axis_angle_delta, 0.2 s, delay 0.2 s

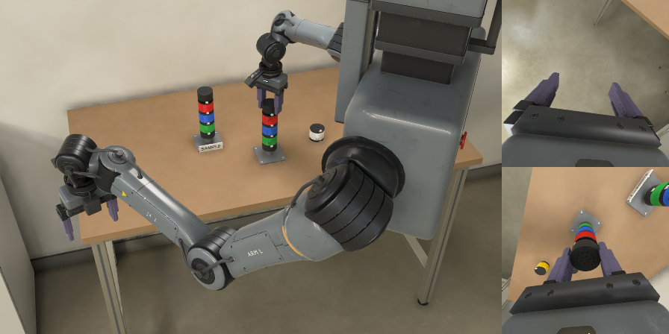R 476 -607 1016, 0 0 -100, 98 -20 0, 49. L 620 139 1164, 6 -5 -100, -56 -83 0, 94. Base. Camera -82 923 2198, 28 -70 -66, -93 -37 -1

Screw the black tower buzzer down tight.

right position: 0.0 -0.1 0.0; rotation: -0.01 0.00 -1.00 1.5; gripper: 7.8
left position: 0.0 0.0 0.0
base: 0.0 0.0 0.0
